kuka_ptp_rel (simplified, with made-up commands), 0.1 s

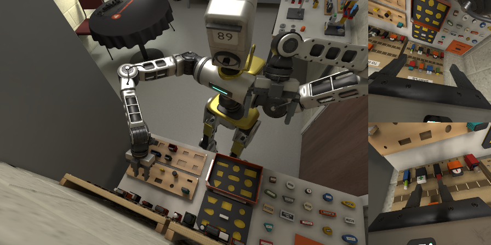R joints 106 27 -108 89 -98 58 -132, 580 -78 214, 48 16 -86, -32 95 0, 40. L joints 27 133 49 131 -37 97 -100, 198 227 467, 49 21 -85, -40 92 0, 110. Torso joints 467. Base. Camera 565 285 969, -33 -43 -84, -64 76 -13

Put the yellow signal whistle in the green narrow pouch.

R: PTP_REL {A1 -0.92, A2 1.40, A3 -1.33, A4 3.88, A5 -3.59, A6 -0.97, A7 3.82}
